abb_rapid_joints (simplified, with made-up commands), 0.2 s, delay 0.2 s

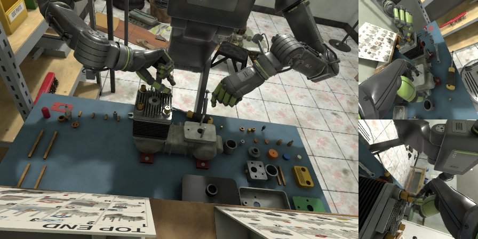R joints 50 54 -55 101 132 -77 -145, 393 -112 237, 26 80 -54, -94 34 5, 10, tips 15 29 125, 15 64 125, 6 44 74, -10 40 66, -22 39 60. L joints 40 40 -46 124 67 -77 -8, 370 73 182, 0 0 -100, -31 95 0, 39, tips 15 -10 124, 15 -84 125, 7 -43 74, -10 -40 66, -21 -39 60. Torso joints 454. Base. Camera 892 -154 662, -66 13 -74, -1 98 18
T_ROB_R: MoveAbsJ [50.3,53.5,-55.0,100.6,132.5,-77.4,-145.1], v10, fine, tool0;
T_ROB_R: g_MoveTo 9.6;
T_ROB_R: Set_thumb [15.1,29.3,124.6];
T_ROB_R: Set_index [15.1,63.9,125.4];
T_ROB_R: Set_middle [6.5,43.8,74.2];
T_ROB_R: Set_ring [-9.6,40.0,65.6];
T_ROB_R: Set_little [-21.6,39.5,59.6];
T_ROB_L: MoveAbsJ [40.4,40.1,-46.4,124.0,67.1,-77.1,-7.8], v10, fine, tool0;
T_ROB_L: g_MoveTo 39.2;
T_ROB_L: Set_thumb [14.8,-9.6,124.1];
T_ROB_L: Set_index [15.1,-84.3,125.2];
T_ROB_L: Set_middle [6.6,-43.4,74.4];
T_ROB_L: Set_ring [-9.8,-40.1,66.1];
T_ROB_L: Set_little [-21.3,-39.3,59.8];
Set_torso [453.8];
Set_base [0.0,0.0,0.0];

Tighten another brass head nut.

T_ROB_R: MoveAbsJ [58.5,46.1,-56.2,87.1,133.2,-87.0,-145.9], v300, fine, tool0;
T_ROB_R: g_MoveTo 9.9;
T_ROB_R: Set_thumb [15.0,29.3,124.2];
T_ROB_R: Set_index [14.8,64.4,125.9];
T_ROB_R: Set_middle [5.7,43.6,73.9];
T_ROB_R: Set_little [-21.5,39.5,59.7];
T_ROB_L: MoveAbsJ [40.5,40.1,-46.4,123.9,67.2,-77.1,-7.8], v10, fine, tool0;
T_ROB_L: Set_thumb [14.8,-8.8,124.8];
T_ROB_L: Set_index [15.2,-84.5,125.2];
T_ROB_L: Set_middle [6.6,-43.3,73.6];
T_ROB_L: Set_ring [-9.9,-40.1,65.2];
T_ROB_L: Set_little [-21.1,-39.3,59.8];
Set_base [0.1,-0.1,0.0];
